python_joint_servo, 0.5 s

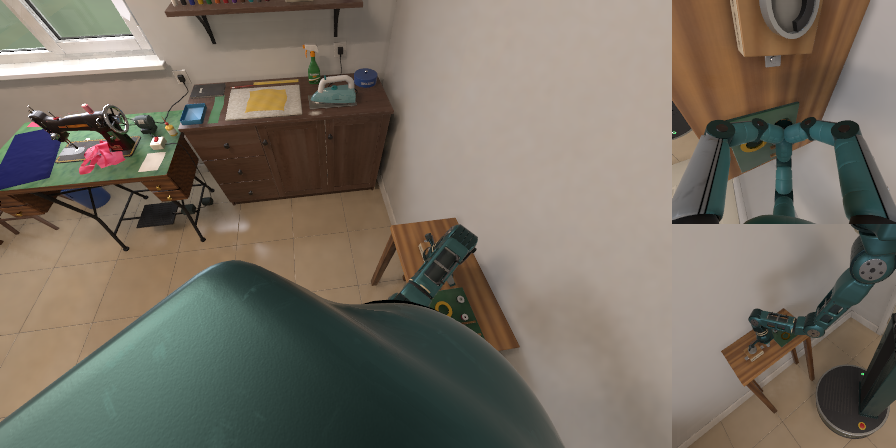R joints 0 22 80 8 -104 69, 532 -55 86, 22 -48 -85, 32 -78 53, 0, tips 0 -9 136, 8 4 136, -6 4 135. Torso joints 747. Base. Camera 79 47 847, 37 36 -85, 69 -72 0
arm.servo_j([-0.003, 0.382, 1.403, 0.140, -1.819, 1.202])
arm.gripper.move(0.000)
arm.move_thumb(0.000, -0.009, 0.136)
arm.move_index(0.008, 0.004, 0.136)
arm.move_middle(-0.006, 0.004, 0.135)
torso.move(0.747)
base.move(0.000, 0.000, 0.000)

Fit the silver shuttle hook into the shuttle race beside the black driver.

arm.servo_j([-0.025, 0.620, 1.025, 0.256, -1.504, 1.878])
arm.move_thumb(0.000, -0.001, 0.130)
arm.move_index(-0.004, -0.004, 0.125)
arm.move_middle(0.004, -0.002, 0.126)
